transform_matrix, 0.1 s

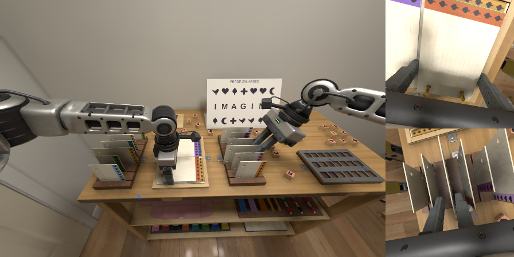R 406 -232 103, 0 40 -91, 100 -1 0, 20. L 386 61 26, 0 0 -100, -100 2 0, 99. Base. Head -2 40. Camera 125 -3 430, 76 -3 -65, -3 -100 0
right matrix: 0.009 1.000 0.001 0.406 0.915 -0.009 0.404 -0.232 0.404 -0.003 -0.915 0.103; gripper: 0.020
left matrix: -0.019 -1.000 -0.002 0.386 -1.000 0.019 0.000 0.061 0.000 0.002 -1.000 0.026; gripper: 0.099
base: 0.000 0.000 0.000
head: -0.035 0.706

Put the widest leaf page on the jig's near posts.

right gripper: 0.000
left matrix: -0.019 -1.000 -0.002 0.387 -1.000 0.019 0.000 0.060 0.000 0.002 -1.000 0.025; gripper: 0.110
